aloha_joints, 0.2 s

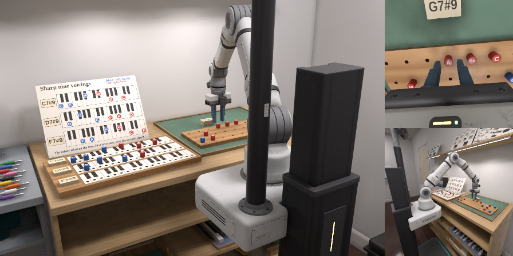R joints 17 39 94 0 47 -17, 610 -171 65, -1 0 -100, -1 -100 0, 31. Torso joints 495. Base. Camera -757 701 586, 83 -45 -33, -48 -88 -2
[0.301, 0.677, 1.643, -0.001, 0.828, -0.292, 0.28, 0.495, 0.000, 0.000, 0.000]

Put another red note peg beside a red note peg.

[0.301, 0.680, 1.644, -0.001, 0.823, -0.291, 0.28, 0.495, 0.000, 0.000, -0.001]
